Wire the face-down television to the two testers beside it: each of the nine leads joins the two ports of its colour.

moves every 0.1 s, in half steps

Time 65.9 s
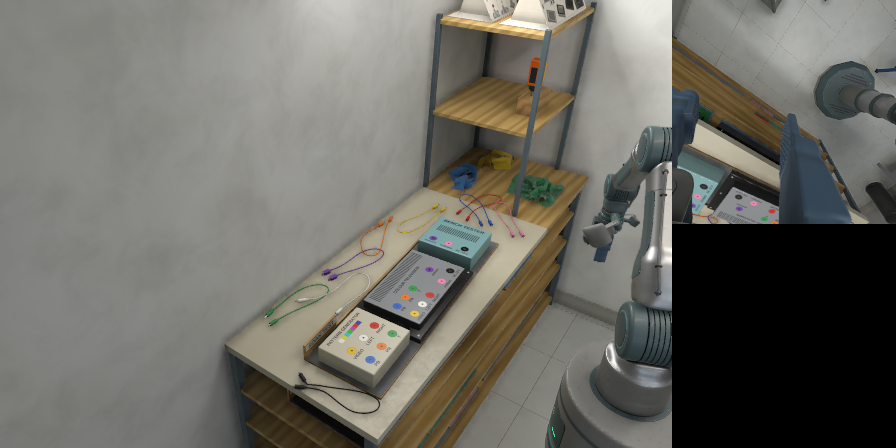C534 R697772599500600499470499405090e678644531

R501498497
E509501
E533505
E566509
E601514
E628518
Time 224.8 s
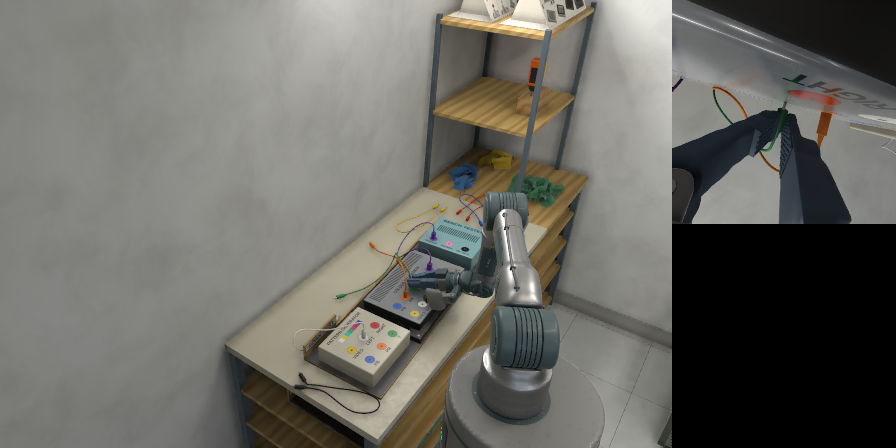C534 R555812623416533542454497411015e605701562

R512510493497502495500
R501496497
R497488495
R498480494
R498472497
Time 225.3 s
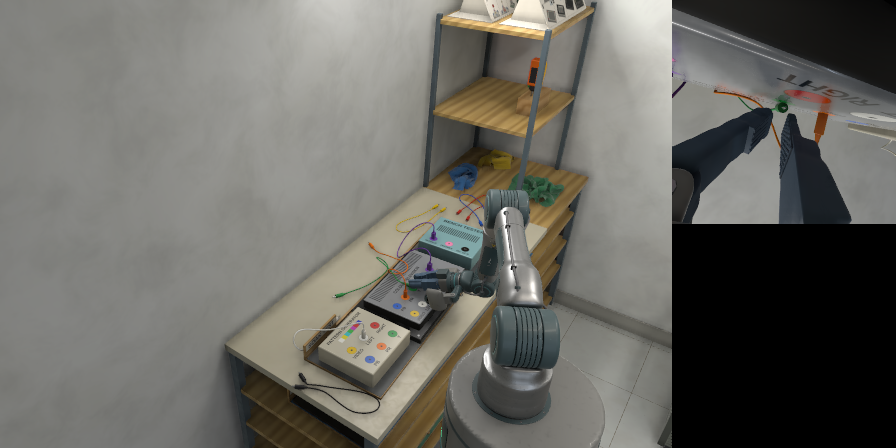C534 R555810623417535543453497412016e605699561

R496468500
R489474502
R487480506
R490490504
hold
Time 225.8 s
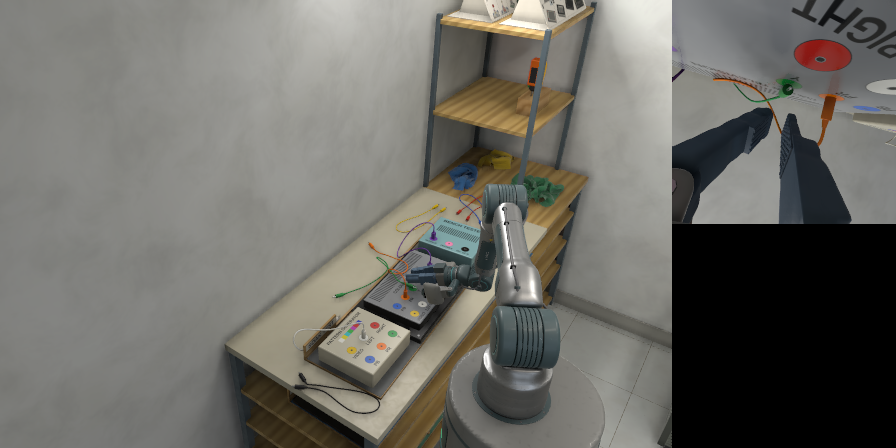C534 R553806624417535543453497412016e603695561

hold
hold
R506478494498500497500
R511462491495500492500
R515448490490500480500
R517450489484500467500
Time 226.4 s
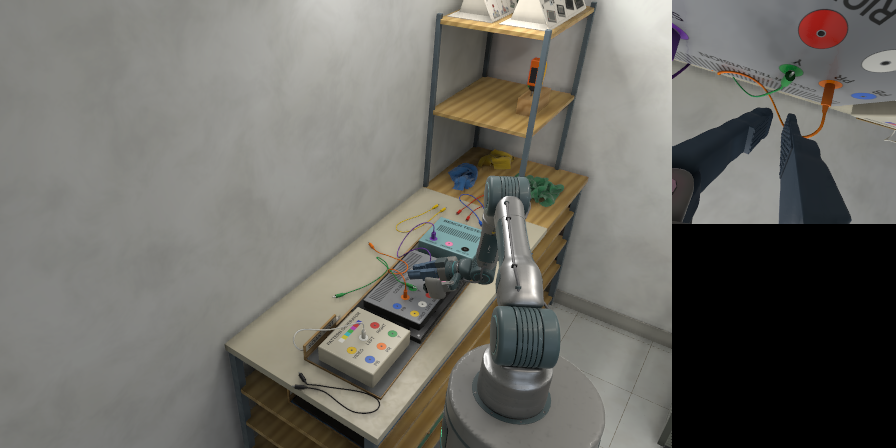C534 R554800623419542541453496412016e603686558

R515452490479500459500
R513460490476500453500
R514466492477500453500
R513468495477500458500
R513472495482500464500
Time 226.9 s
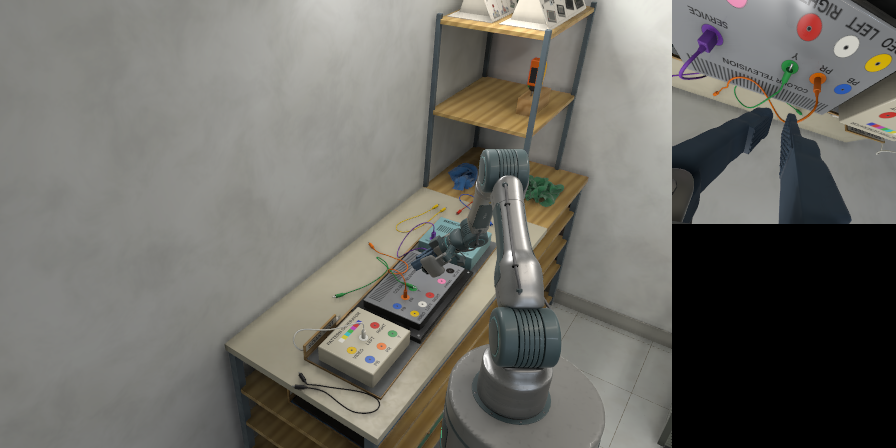C534 R558791621441575530452497412016e594663549

R511474496485500470500
R509480495489500476500
R507486496493500483500
hold
R501496497
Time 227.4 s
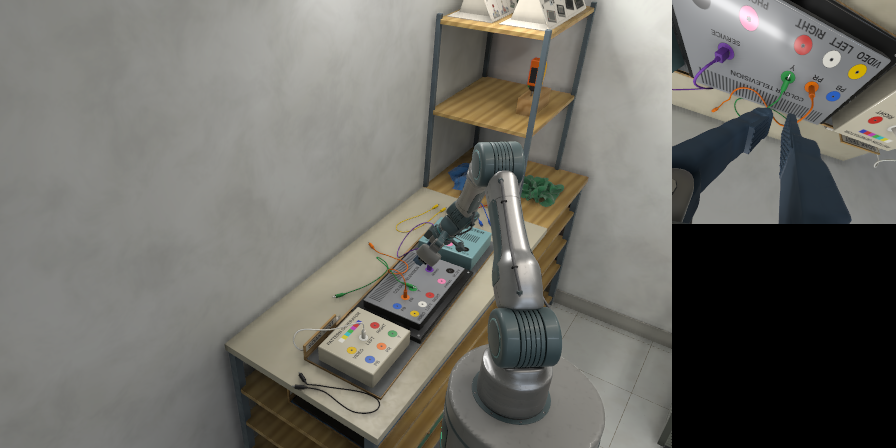C534 R559787621456587523452498412016e590657545

hold
hold
B501501500
B504508500
B510521500
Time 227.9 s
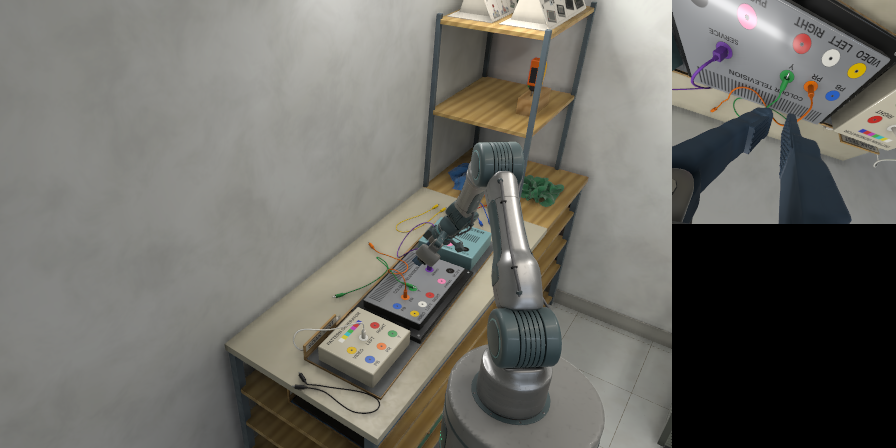C534 R558787620456587522452498412016e589657544

B517535500
B522546500
B524551500
B524551500
B522545500
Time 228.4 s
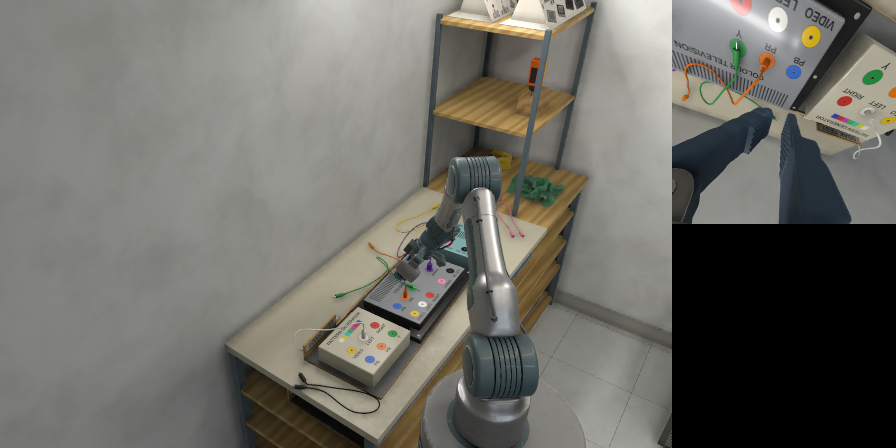C534 R540787600456587523452498412016e572657526

B517534500
R504498500 B510520500
hold
hold
hold
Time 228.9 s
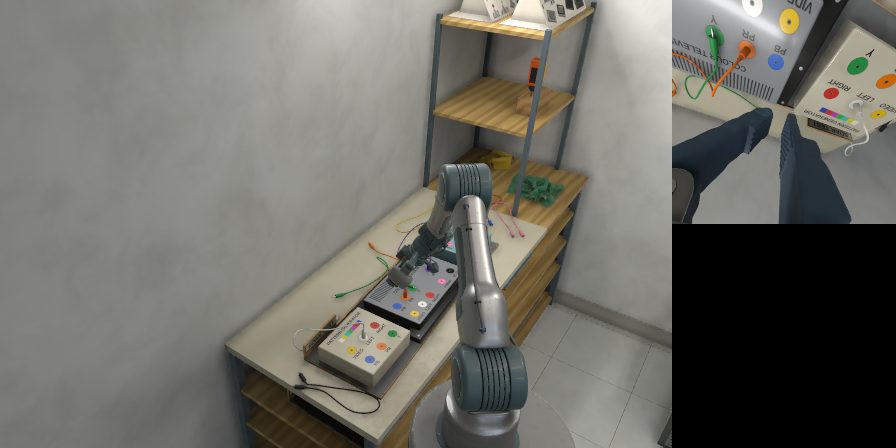C534 R535787595456587523452498413016e565657519

hold
hold
hold
hold
hold
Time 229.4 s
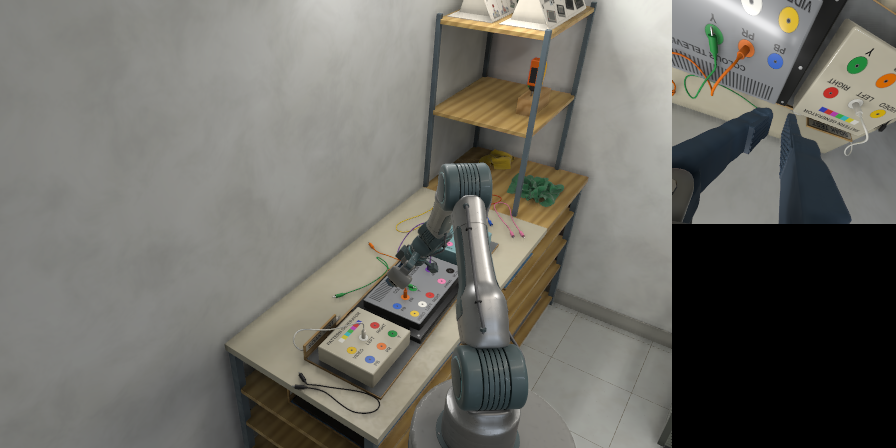C534 R534787594456587523452498412016e565657519

R505496504497508502500
R508496509490518503500
R512496516481532504500
R514498517477544506500
R514496517474550506500
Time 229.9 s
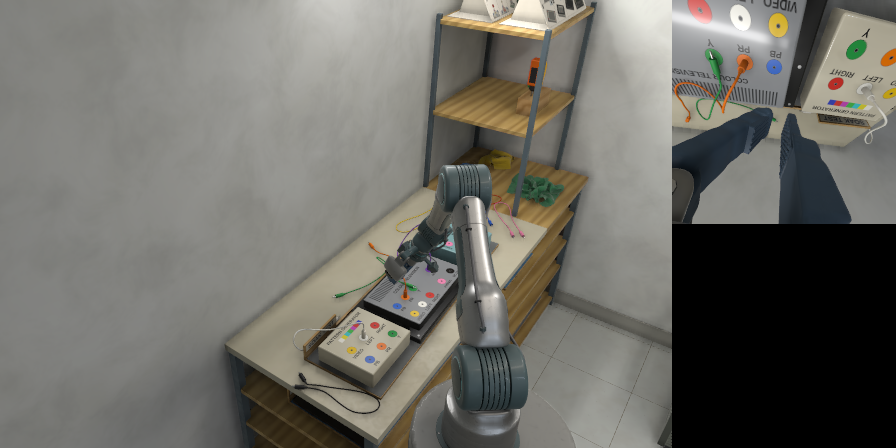C534 R537787598459589521432485428016e565659520

R513496516473552504500
R513496519473554504500
R514498519475556503500
R514498516474556503500
R513496516476556502500
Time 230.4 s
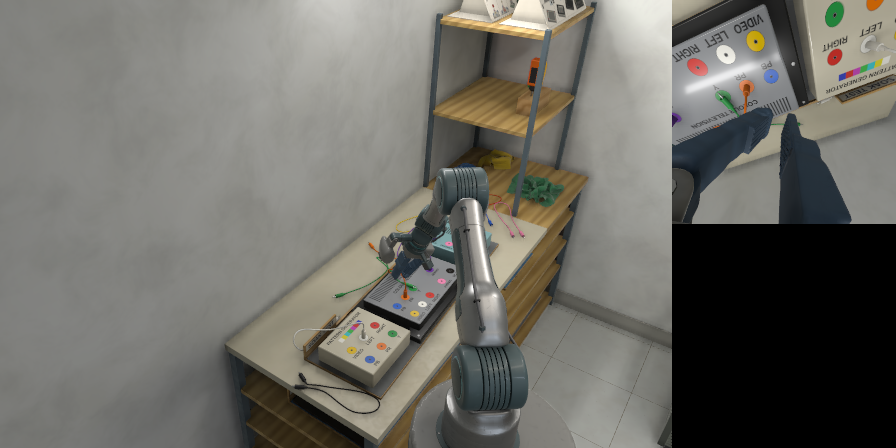C534 R540787603466592518408471473016e564661522

R514496516477558500500
R515496519480558499500
R515498517480560497500
R515500517482560497500
R513500518485562496500
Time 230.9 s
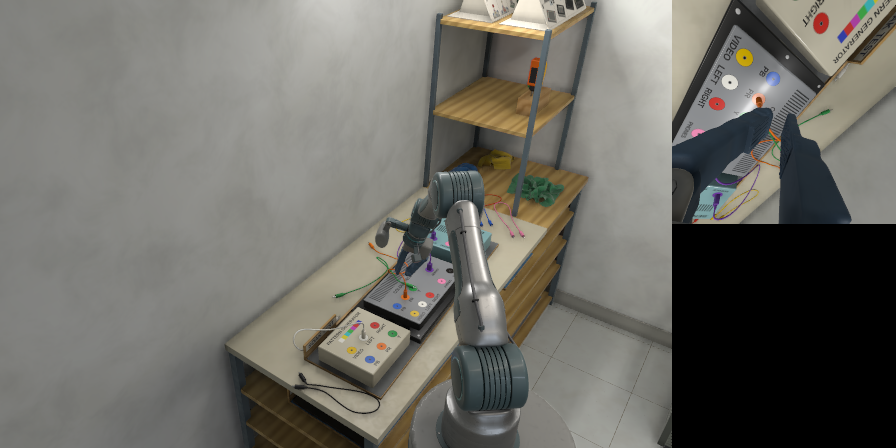C534 R543787608477596515408473528016e562665523

R513502517486562495500
R514504514487562494500
R516506514490562494500
R516508516494562494500
R514510514495562494500
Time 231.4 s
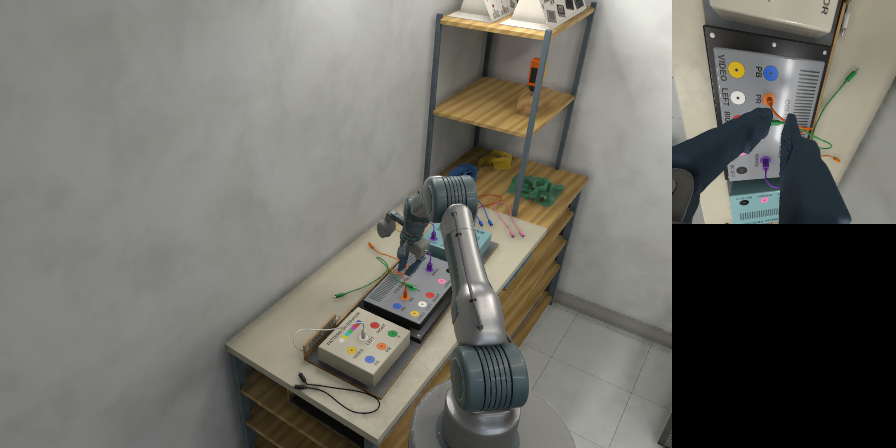C534 R547790613490598515435483574016e560669526

R513510512496562493500
R513508513498562493500
R513510513500564493500
R515510511503564493500
R513512511505562491500
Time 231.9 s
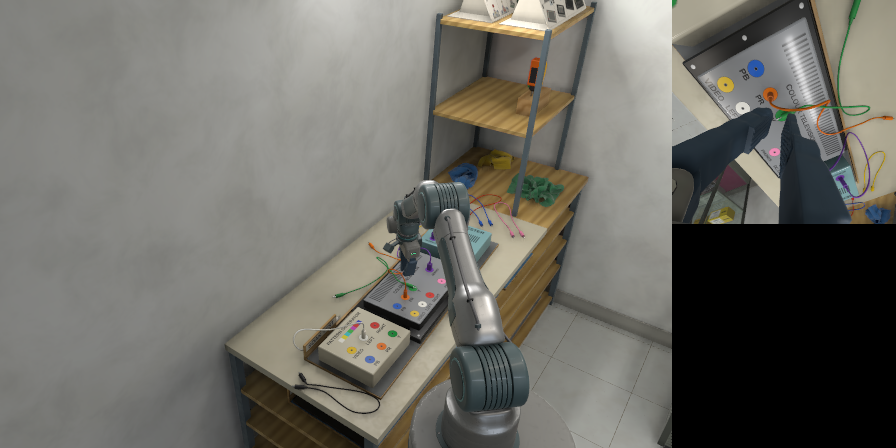C534 R550793617505599515483486598016e556675528

R512512511508562491500
R513512511511562493500
R514512510512562492500
R513512510515560492500
R511512512517560492500
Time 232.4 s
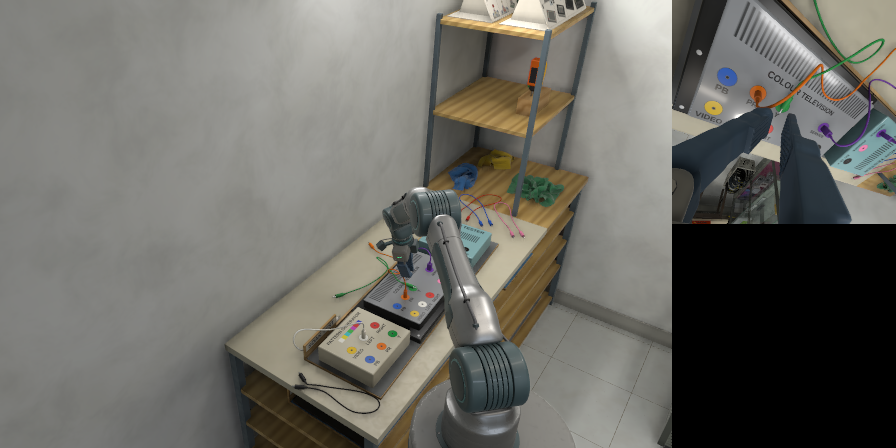C534 R553797620521596517534476591016e552681530

R513516512519556493500
R516518514518550496500
R517524516514538496500
R515522516510524497500
R511516509
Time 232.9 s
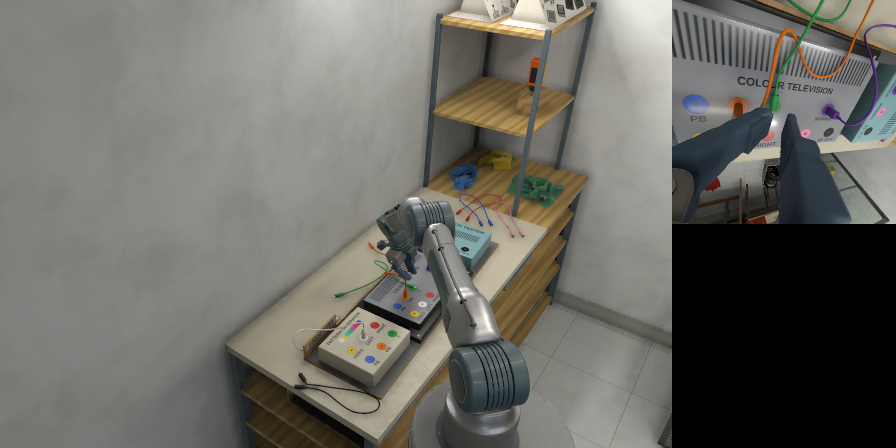C534 R556803625531593519561465571016e550690533

R504504502503502500500
hold
hold
hold
R496512501503500500503
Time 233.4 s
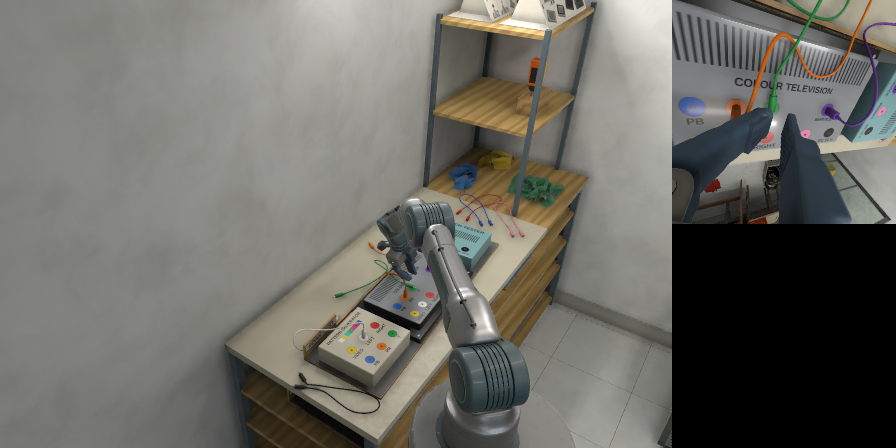C534 R556803625531593520561464571016e550691533

R491528505
R491544505501500501500
R496548507501500501500
R503542506
R507530504
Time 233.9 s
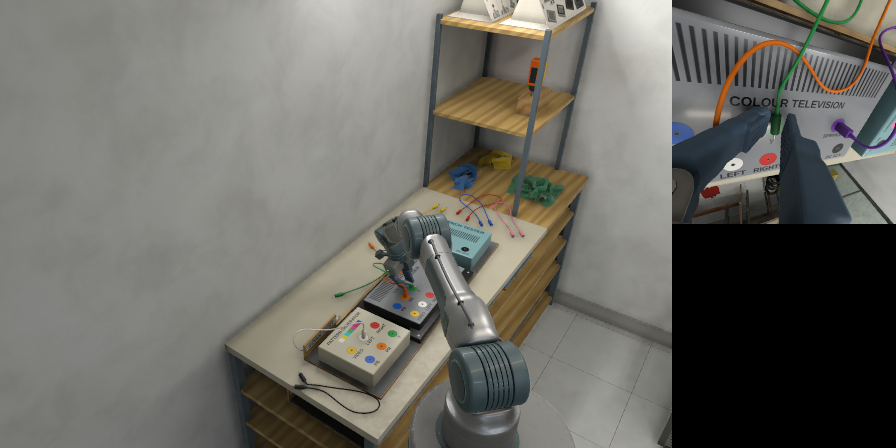C534 R555814628531593521562464570019e549701535

R507520502
R506516500
hold
R504506499503500500494
hold
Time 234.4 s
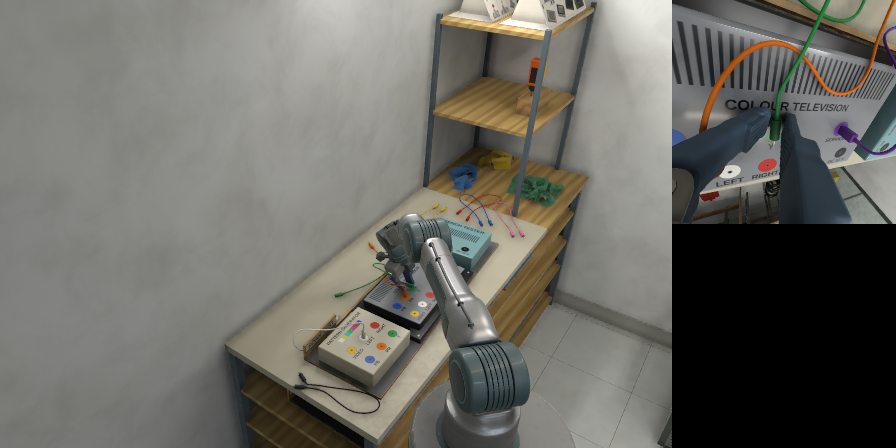C534 R556817628530593521562464570019e550704535

R504506499501500499500
hold
R503502497501500499487
hold
hold
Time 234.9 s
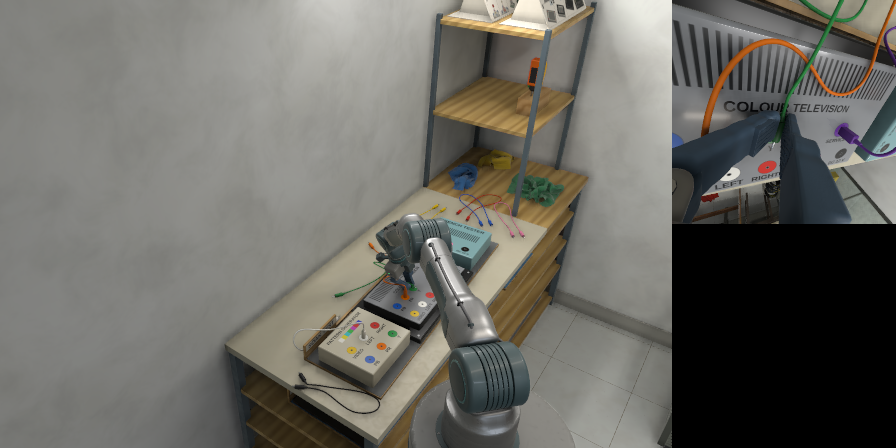C534 R556817628530593522562464570007e550704535

hold
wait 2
R503498497
R504486496500500500500
R504472496497500503500
R503462494494498511500
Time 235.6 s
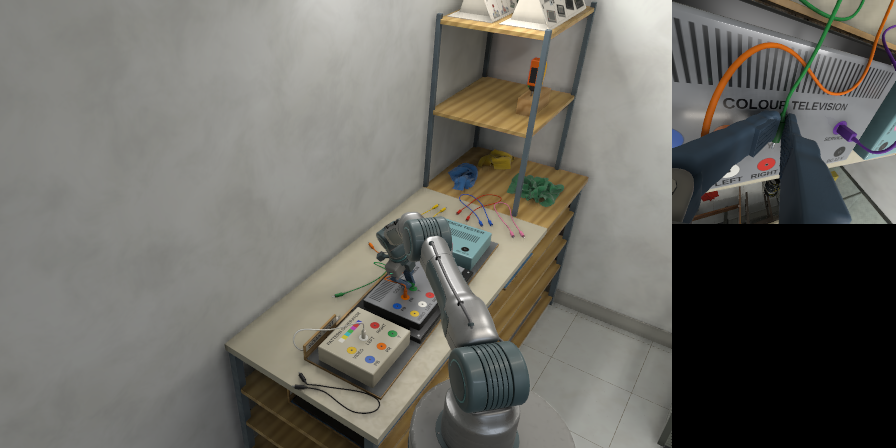C534 R556816628530593521562465570007e550703535

R503464492488494522500
R503472489485492536500
R502480490483488547500
R499482490486484554500
R498484491491482557500
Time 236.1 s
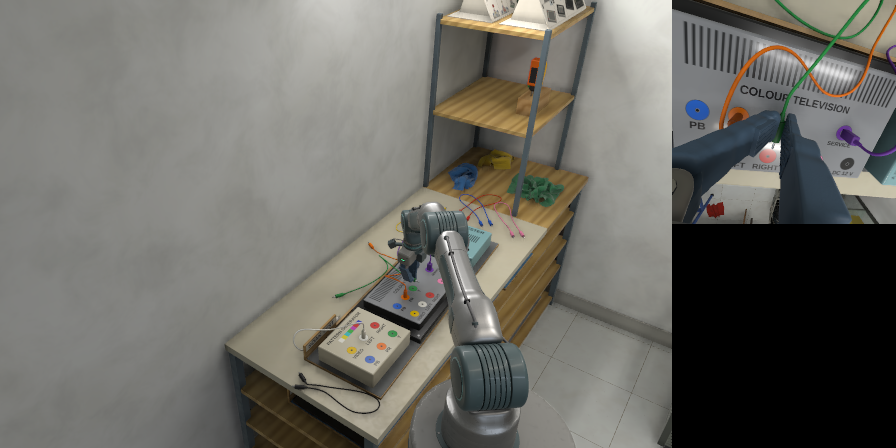C534 R556810626498599510562493578007e562699536

R498482494497484551500
R498486494501488542500
R496488495503494525500
R499494496
hold
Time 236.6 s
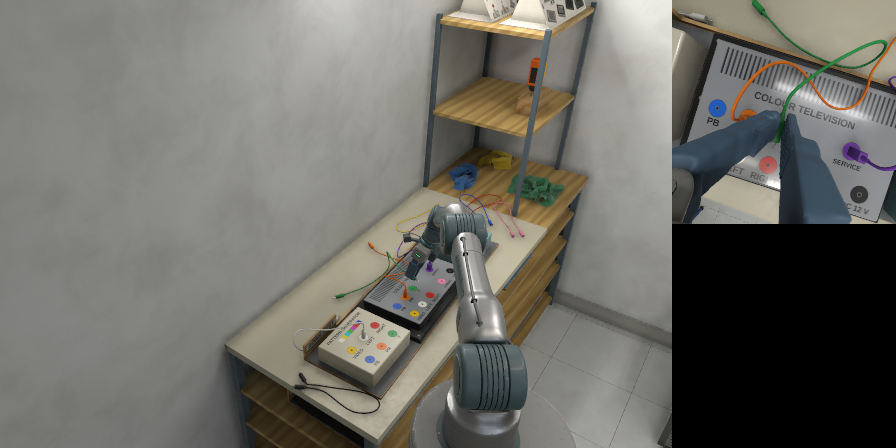C534 R555807626468594508554511583007e572701536

hold
hold
R502494496505500507500
R502492496510498515500
R504486495517498524500
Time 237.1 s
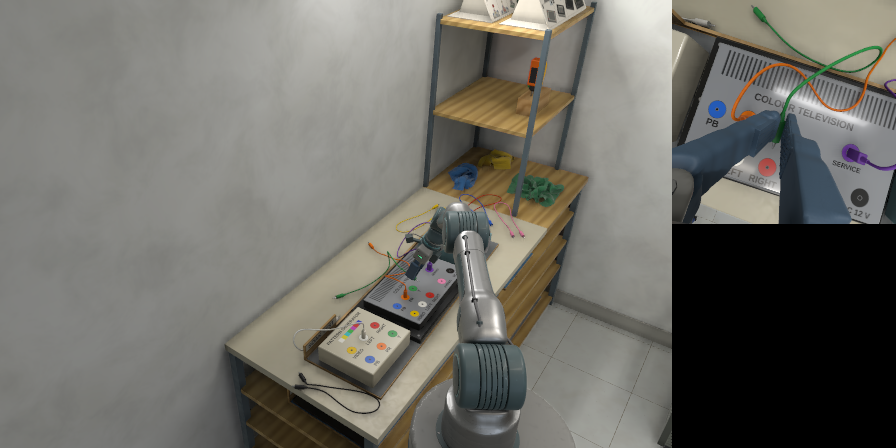C534 R555806626462592512553511584007e573699536

R505484497522498531500
R503482498525498536500
R502484496526498538500
R502486496527498540500
R502490496528498541500
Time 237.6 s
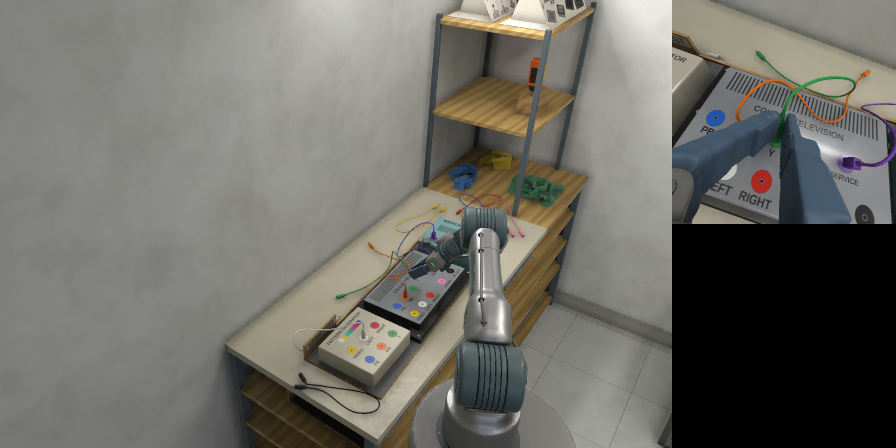C534 R556803626436571530549508587007e583696534

R501496497530498545500
R499502498533498545500
R501504497533498546500
R501504497533500543500
R502506496527500535500
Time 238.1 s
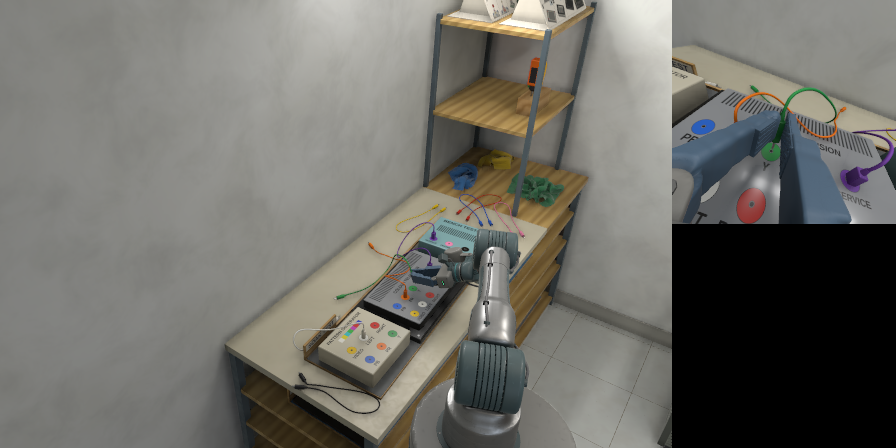C534 R556804626416533543546502589007e593713534

R502508496517500525500
R500502496510498513500
hold
hold
R501498497
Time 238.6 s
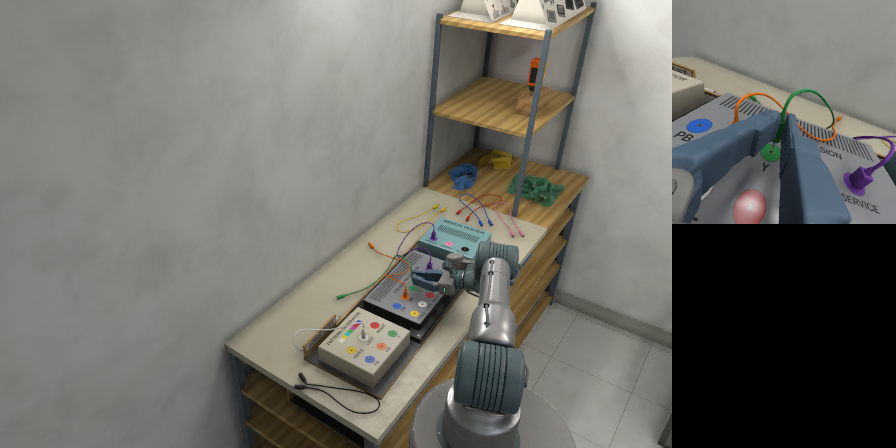C534 R556805626413523544545500589007e594722533

hold
R499498498
R496504500
R490512503
R492518502
